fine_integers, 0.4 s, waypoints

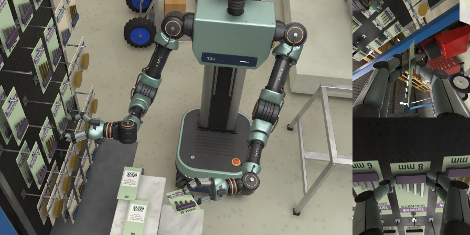R 514 -588 565, 0 -100 -1, 100 0 0, 62, tips 0 -40 146, 12 39 147, -12 39 147. L 678 -108 462, 33 -94 7, 55 14 -82, 0, tips 0 6 145, 12 -8 146, -12 -7 146. Camera 1422 -76 1741, -65 -7 -76, -13 99 2
51364,-58846,56466,12137,12154,-12028,6190,0,-4006,14557,1151,3888,14657,-1152,3900,14651,67845,-10825,46229,2310,17706,-16991,0,0,558,14486,1152,-774,14612,-1151,-749,14594

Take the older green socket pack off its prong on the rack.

51412,-59284,56022,12137,12154,-12025,4698,0,-2838,14433,1151,2927,14556,-1151,2940,14547,67845,-10811,46247,2319,17692,-16989,0,0,-1163,13571,1151,901,13731,-1152,825,13821
